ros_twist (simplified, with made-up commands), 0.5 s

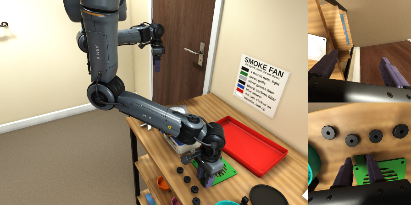R 330 -365 829, 0 0 -100, -34 94 0, 33. L 240 314 991, 0 0 -100, 0 100 0, 94. Base. Camera 89 -836 1482, 10 84 -54, 99 -12 0

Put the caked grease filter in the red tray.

right_twist: {linear: {x: -0.072, y: 0.153, z: 0.174}, angular: {x: 0.00, y: 0.00, z: 0.00}}
right_gripper: {position: 0.033}
left_twist: {linear: {x: 0.000, y: 0.000, z: 0.000}, angular: {x: 0.00, y: 0.00, z: 0.00}}
left_gripper: {position: 0.094}
cmd_vel: {linear: {x: 0.000, y: 0.000}, angular: {z: 0.000}}
